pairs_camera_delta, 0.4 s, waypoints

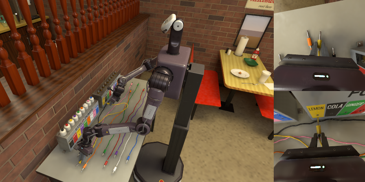R -236 116 1565, -45 63 63, 31 -55 77, 13. L -369 462 1141, -28 93 26, -83 -37 43, 13. Base. Camera 1878, 5 -80 -60

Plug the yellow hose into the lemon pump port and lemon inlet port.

R: position x=+0 y=+0 z=+0 grip=-13 | L: position x=+11 y=-54 z=-9 rotation rx=-0.7 ry=+13.4 rz=+10.4 grip=-13
